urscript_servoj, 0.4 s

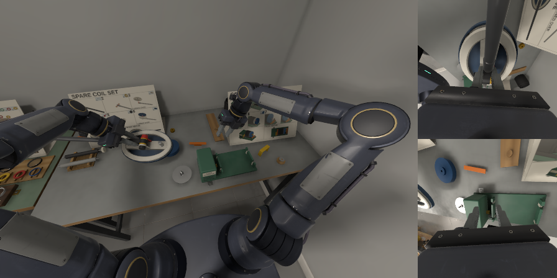R joints 41 28 59 95 -25 69 21, 464 -183 174, 4 36 -93, 3 -93 -35, 38. L joints -6 18 -14 92 15 64 58, 490 203 193, 15 -47 -87, 93 -23 29, 17. Torso joints 489. Base. Camera 48 -18 649, 64 -15 -76, -23 -97 0
servoj([0.7214, 0.4824, 1.0232, 1.6505, -0.4338, 1.2081, 0.3619]) # right
rq_move(167) # right
servoj([-0.1059, 0.3075, -0.2404, 1.5982, 0.2637, 1.1181, 1.0187]) # left
rq_move(215) # left
set_torso([0.489])
set_base([0.000, 0.000, 0.0000])

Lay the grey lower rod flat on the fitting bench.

servoj([0.7217, 0.4822, 1.0229, 1.6516, -0.4343, 1.2070, 0.3622]) # right
servoj([0.1091, 0.4433, -0.3046, 1.7022, 0.4211, 1.1325, 0.9374]) # left
rq_move(255) # left
set_base([0.000, 0.000, 0.0002])
